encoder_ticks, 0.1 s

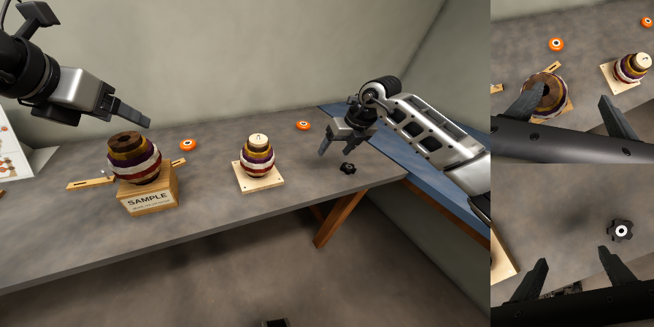R joints 54 51 -40 88 -117 96 25, 523 -340 111, 21 4 -98, -3 -100 -5, 75. L joints 67 52 -34 126 -109 99 37, 451 196 297, 60 -23 -77, -36 -93 0, 82. Torso joints 402. Base. Head -6 43. Camera 122 -9 460, 73 -8 -68, -11 -99 0
2661,2624,1595,3055,720,3144,2335,75,2809,2634,1662,3479,809,3174,2468,82,402,0,0,2048,1979,2537

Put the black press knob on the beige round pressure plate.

2693,2612,1573,2914,715,3162,2273,75,2810,2634,1662,3479,809,3174,2469,82,402,0,0,2048,1979,2537
